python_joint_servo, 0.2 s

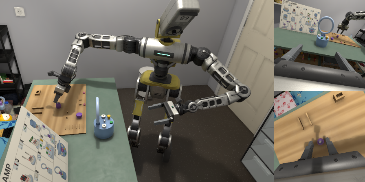R joints 87 85 -102 98 -117 78 -83, 388 -558 76, 8 -40 -91, -98 -20 0, 41. L joints 55 54 -86 118 28 -2 -148, 419 13 129, 40 -89 -21, -91 -41 -1, 110. Torso joints 350. Base. Camera 1208 40 798, -82 -13 -56, -22 97 9
right.servo_j([1.523, 1.485, -1.772, 1.702, -2.037, 1.357, -1.453])
right.gripper.move(0.041)
left.servo_j([0.965, 0.936, -1.494, 2.068, 0.491, -0.028, -2.582])
left.gripper.move(0.110)
torso.move(0.350)
base.move(0.000, 0.000, 0.000)

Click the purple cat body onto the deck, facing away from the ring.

right.servo_j([1.509, 1.479, -1.779, 1.696, -2.042, 1.339, -1.443])
